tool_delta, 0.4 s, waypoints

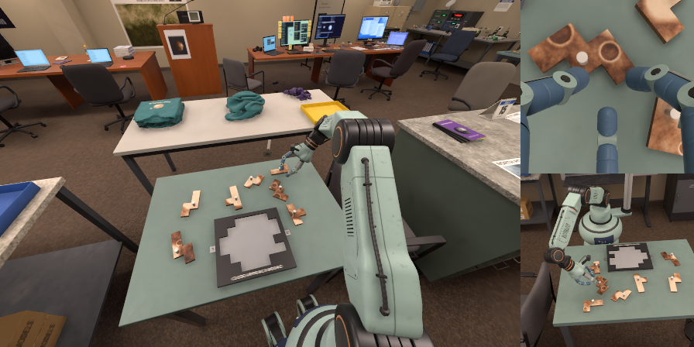R 126 573 578, -57 79 -22, -4 24 97, 34, tips 0 -25 147, 21 13 147, -22 13 146. Base. Camera 663, 0 71 70, 100 0 0

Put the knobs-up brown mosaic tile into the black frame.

R509480514500467460501t500501500i500500500m500500500 B500500500
